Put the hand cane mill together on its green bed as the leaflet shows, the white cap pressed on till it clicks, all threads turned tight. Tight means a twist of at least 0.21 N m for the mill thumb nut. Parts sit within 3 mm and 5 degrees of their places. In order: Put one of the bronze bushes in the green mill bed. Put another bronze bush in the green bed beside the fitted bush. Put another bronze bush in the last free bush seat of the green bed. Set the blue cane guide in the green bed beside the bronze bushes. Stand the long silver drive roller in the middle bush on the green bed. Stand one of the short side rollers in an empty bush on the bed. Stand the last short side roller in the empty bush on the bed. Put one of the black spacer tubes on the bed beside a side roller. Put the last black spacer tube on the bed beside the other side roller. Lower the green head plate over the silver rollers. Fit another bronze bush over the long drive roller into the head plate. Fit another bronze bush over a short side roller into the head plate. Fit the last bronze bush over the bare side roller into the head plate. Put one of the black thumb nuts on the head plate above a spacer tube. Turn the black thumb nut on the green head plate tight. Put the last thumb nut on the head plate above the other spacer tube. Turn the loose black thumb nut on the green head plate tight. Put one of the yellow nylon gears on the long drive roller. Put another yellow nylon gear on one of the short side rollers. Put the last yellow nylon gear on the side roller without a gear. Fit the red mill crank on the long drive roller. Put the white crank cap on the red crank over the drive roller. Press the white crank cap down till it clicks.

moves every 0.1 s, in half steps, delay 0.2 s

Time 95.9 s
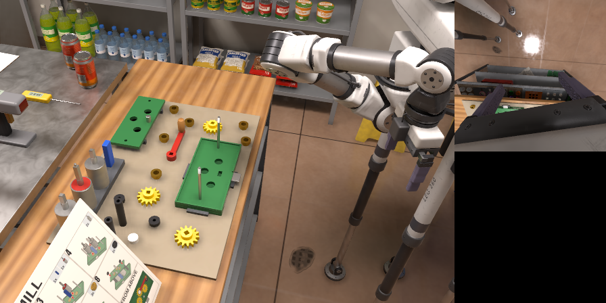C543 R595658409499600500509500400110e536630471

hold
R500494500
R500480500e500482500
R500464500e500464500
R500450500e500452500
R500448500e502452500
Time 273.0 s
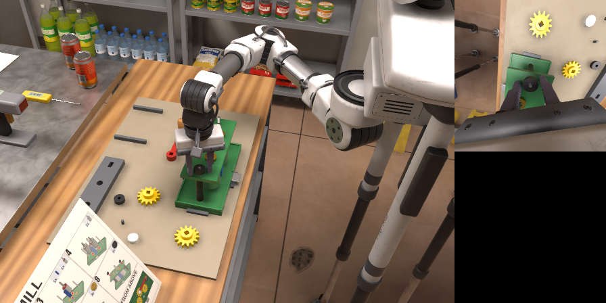C543 R489700444500600501405500468039e532653522

R500500500500376500500
R500500500500376500500e500502500
R500500500500376500500e502486499
R500500500500376500500
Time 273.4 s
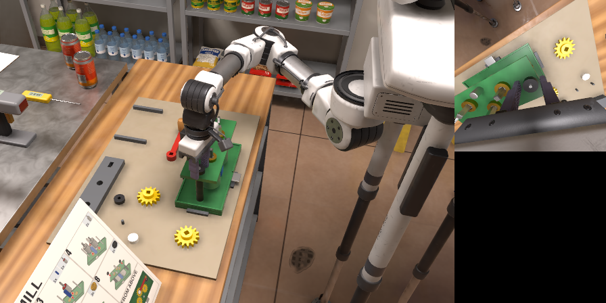C543 R489700444500600501463501407039e532654522

R500500500500376500500
R500502500500384500500
R500500500502424499500
hold
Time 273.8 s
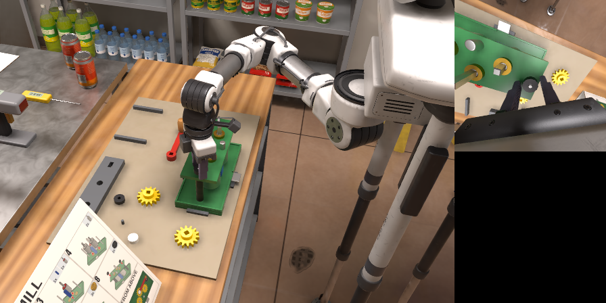C543 R489700444500600500546501411039e532654523

hold
R500500500500500500500
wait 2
R500500500500518500461
R500500500500538500500
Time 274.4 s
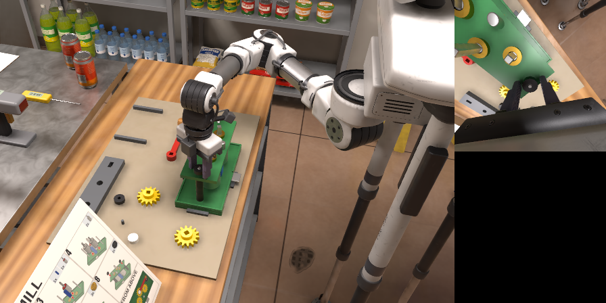C543 R489699444500600501573501432039e531655522

R500500500500572500500
R500500500500602500500
R500500500500618500500
R500500500498620501500
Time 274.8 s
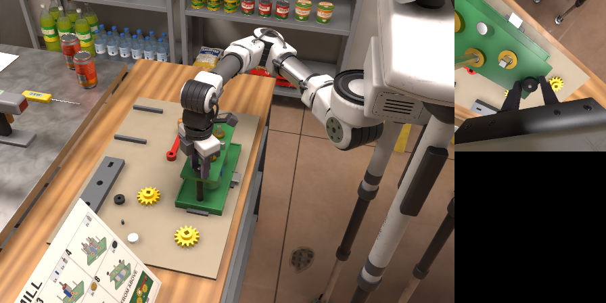C543 R489700444500600501553501415030e531654522

R500500500498622501500
R500500500500622500500
R500500500500622500500
R500500500500622500500
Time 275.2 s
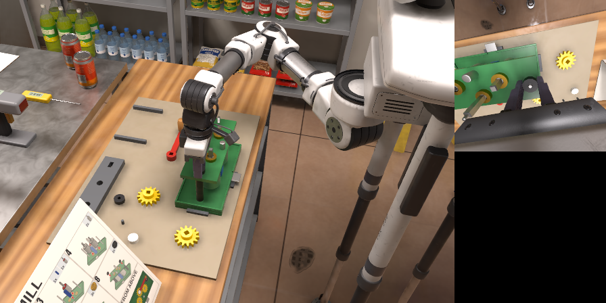C543 R489700444500600501473501404028e533649522

R500500500500622500500
R501500502500622500500
R501500502500620500500
R501500502500620500500
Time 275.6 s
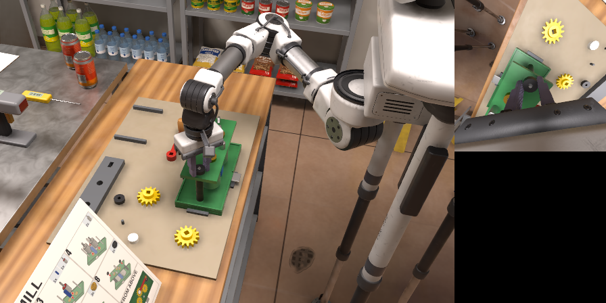C543 R489700444500600501410500456028e534643522

R501500502500622500500
R501500502500622500500
R501500502500622500500
R501500502500622500500
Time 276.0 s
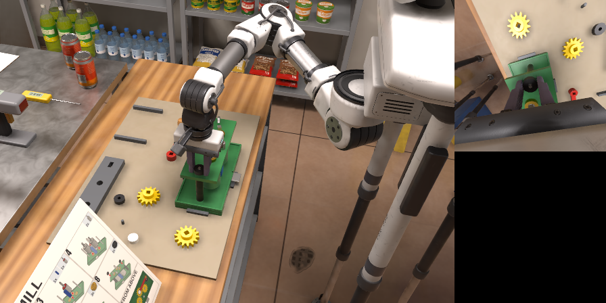C543 R489700444500600500407500538028e535636521

R501500502500622500500e500496496
R501500502500622500500
R503500501500622500500e500504500
R503500501500622500500e498506501
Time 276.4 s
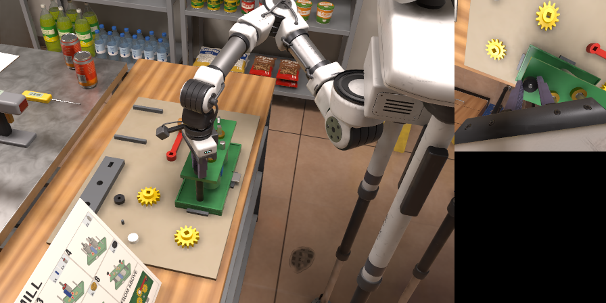C543 R489700444500600500467500595028e537630520

R503500501499622498500
R502500499499616498500e498506501
R500500500501476502500e498506501
hold
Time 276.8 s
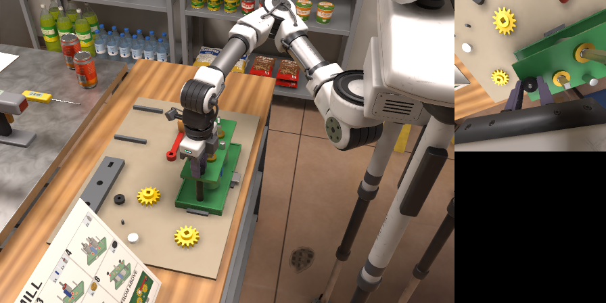C543 R489700444500600500548500587029e537630520

hold
R502500499500488500500
hold
R500500500499502498500
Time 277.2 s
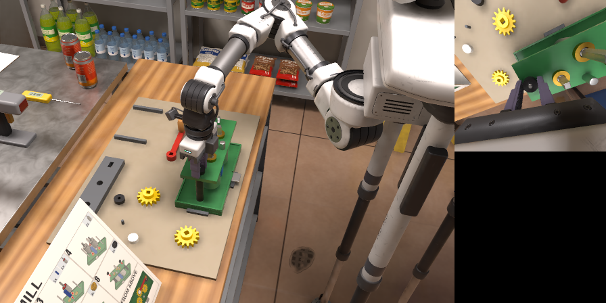C543 R489700444499600501540500592028e536631520

R500500500499506498500
R500500500500512500500
R500500500500518500500
R500500500500496500500
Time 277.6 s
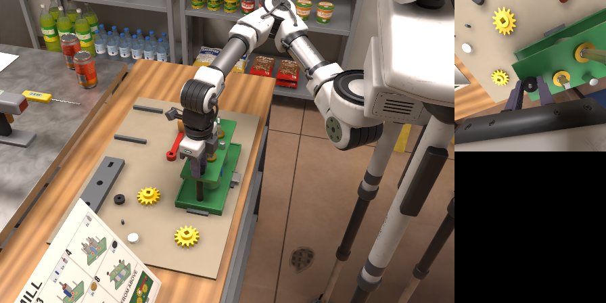C543 R489700444500600501540500591028e536631520

hold
hold
hold
hold
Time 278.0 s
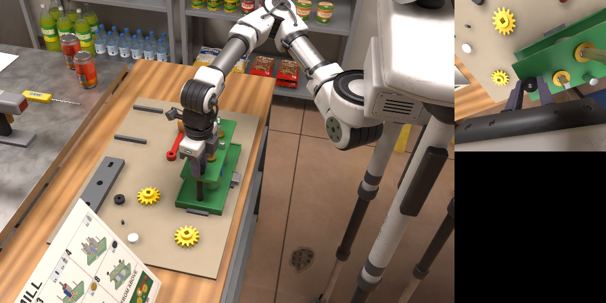C543 R489700444500600501540500592028e536631520

R500500500500500500514
hold
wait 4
R500490500
R498472501
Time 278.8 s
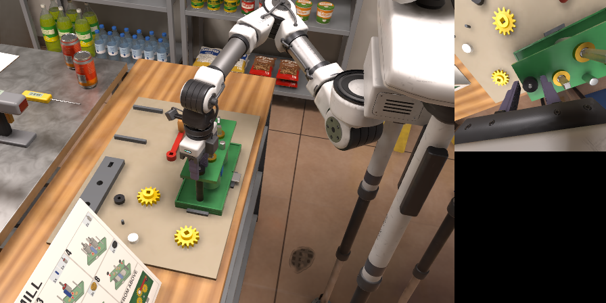C543 R489700444500600501540500592042e536631520

R485454501500498500500
R462446500500496500500
R430460500500492500500
R401488499500490500500
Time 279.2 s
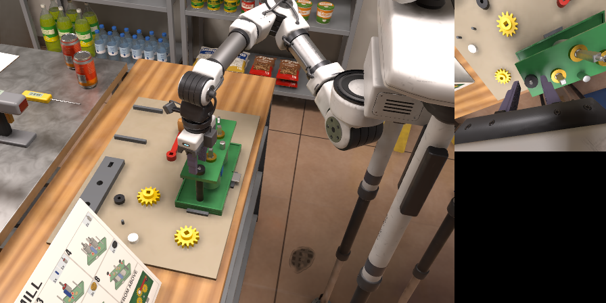C543 R487693444500600501539500592042e537629520

R383522499500488500500
R378544500500488500500
R381558500500488500500
R386568500500488500500
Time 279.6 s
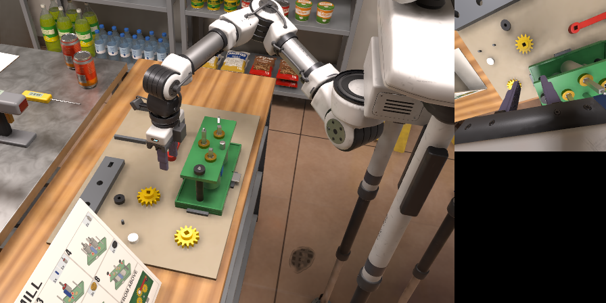C543 R467692443500600500533500595042e527630514

R393572501501490502500
R400574502501490502500
R417570500501492502500
R441566499501494502500
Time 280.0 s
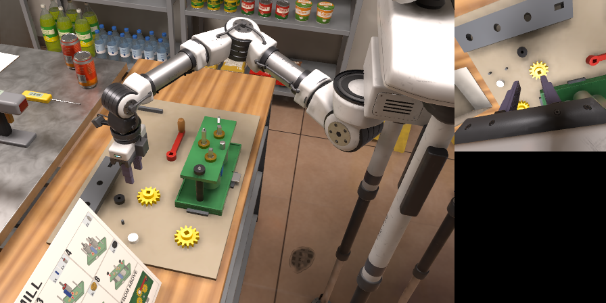C543 R444705443501600500525500597042e513639504

R464554500
R485540501
R496524500
hold
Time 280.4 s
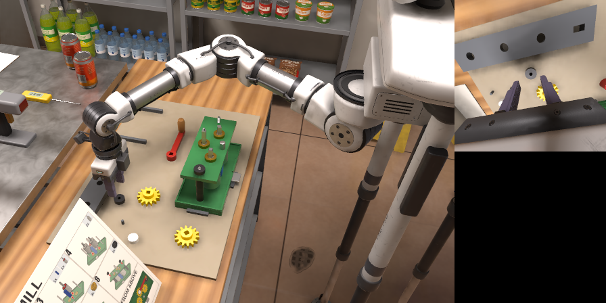C543 R433717443501600500522500598042e505647497

hold
hold
R504516503
R504532503
R504544503
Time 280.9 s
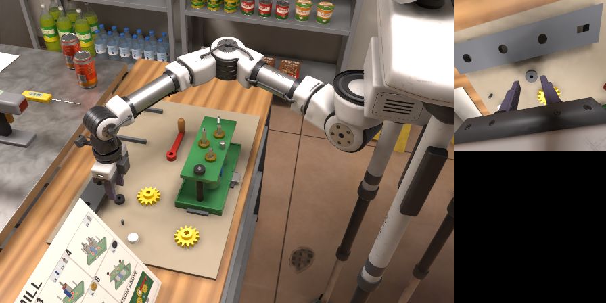C543 R433720443500600500522500598042e505649497

R501540502
R500532500
R500522500
hold
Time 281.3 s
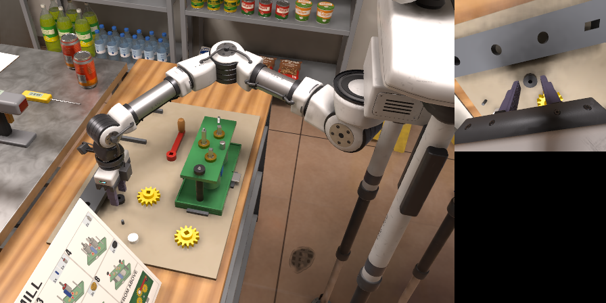C543 R434727444501600500522500598042e505653498

hold
R500500500
hold
hold
R500500500500500500460
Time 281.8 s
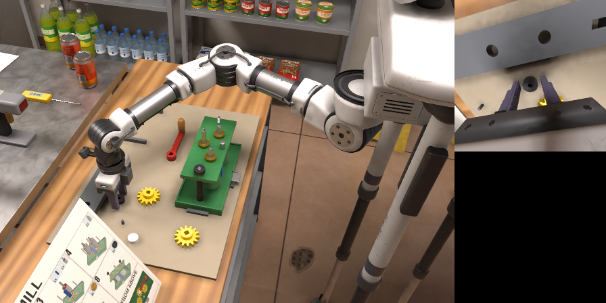C543 R434730444500600500522500598042e504654497

R500500500500500500460
R500500500500500500460
R500500500500500500463
hold
hold
